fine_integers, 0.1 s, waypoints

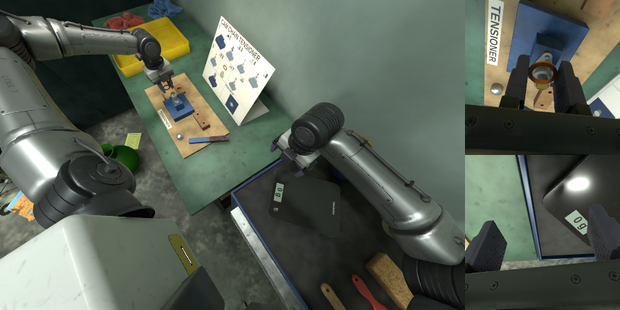R 442 78 200, 0 0 -100, 0 -100 0, 94. L 315 656 136, 0 0 -100, 100 5 0, 30. Base. Camera 197 46 638, 25 31 -92, 78 -63 0
44181,7849,20043,31406,-6,3,9400,31521,65622,13620,-21634,-22738,-23,3030,0,0,0

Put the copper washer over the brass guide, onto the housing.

44177,7852,20050,31411,-6,5,9400,31892,63883,14317,-20897,-23477,-2,2699,2,63,1
